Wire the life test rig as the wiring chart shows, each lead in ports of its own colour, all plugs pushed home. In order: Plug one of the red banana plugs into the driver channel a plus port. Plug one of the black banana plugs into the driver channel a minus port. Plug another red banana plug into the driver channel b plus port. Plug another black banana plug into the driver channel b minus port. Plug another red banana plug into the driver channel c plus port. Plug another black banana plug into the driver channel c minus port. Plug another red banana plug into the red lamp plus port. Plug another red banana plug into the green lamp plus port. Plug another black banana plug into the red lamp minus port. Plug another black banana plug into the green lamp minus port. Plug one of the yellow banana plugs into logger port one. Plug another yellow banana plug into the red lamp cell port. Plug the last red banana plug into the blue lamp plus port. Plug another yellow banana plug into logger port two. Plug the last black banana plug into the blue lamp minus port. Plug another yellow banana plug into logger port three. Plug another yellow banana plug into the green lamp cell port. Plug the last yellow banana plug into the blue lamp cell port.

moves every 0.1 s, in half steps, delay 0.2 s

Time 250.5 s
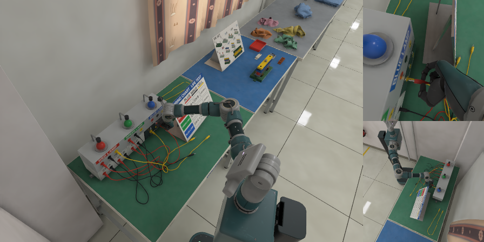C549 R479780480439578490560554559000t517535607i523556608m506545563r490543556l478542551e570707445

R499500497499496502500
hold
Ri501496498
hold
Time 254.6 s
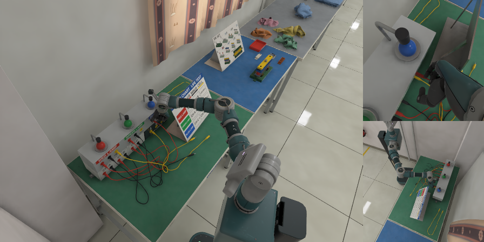C549 R470767479453585477549547574023t515520607i516574608m506543569r490541560l478539555e558702444

R471442459502468482500t501499500m500500503r500500502
R473444462501466485500r500500502l500500502
R476450465497464489500
R477454467497464491500r500499501
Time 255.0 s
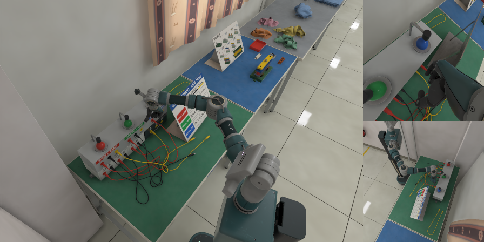C549 R464753470475592469535539585028t516517607i516577607m506543574r490541565l478539559e549697442

R478460470497464491500
R480464472496464492500
R481468475496464492500
R484470478496464494500
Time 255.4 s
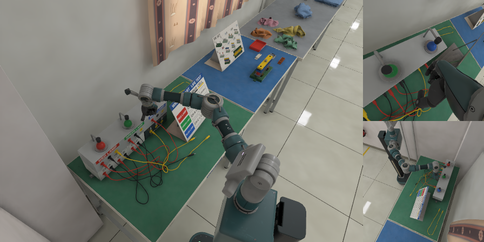C549 R460746464489592462517539590028t516517607i516577607m506543574r490540566l478539559e543694440

R486474479494464494500
R486476479494464494500
R485478481496462492500
R487480483498462493500
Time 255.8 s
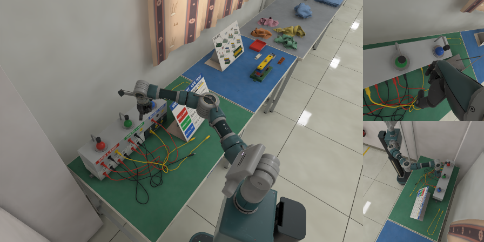C549 R456739460505590457492544590028t516517607i516577607m506543574r490540566l478539559e537692438

R488484484496464492500
R488486484496464492500
R488488484498464493500
R488490484500464494500
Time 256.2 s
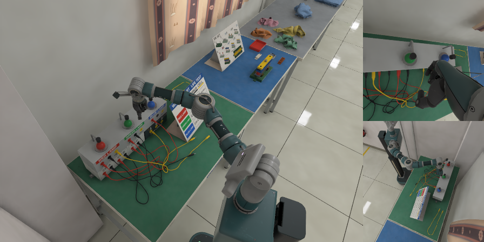C549 R454736457520588457474547584028t516517607i516577607m506543574r490540566l478539559e531690434

R492494487499470496500
R495496490499480496500
R500498494501490498500
hold
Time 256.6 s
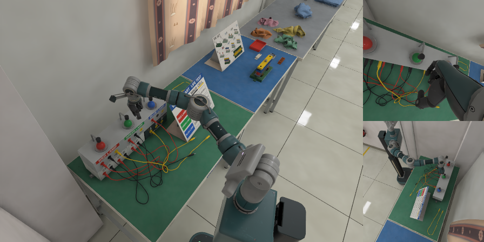C549 R452735455534586463457550575028t516517607i516577607m506543574r490540566l478539559e527689432

hold
R503498497500500500500
R501498496
B499498500
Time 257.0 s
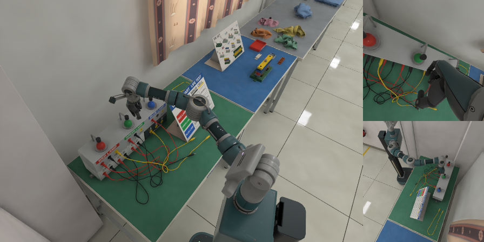C549 R452735455535586464455549575028t516517607i516577607m506543574r490540566l478539559e527689432

B498495500
B497489500
B495484500
B493478500
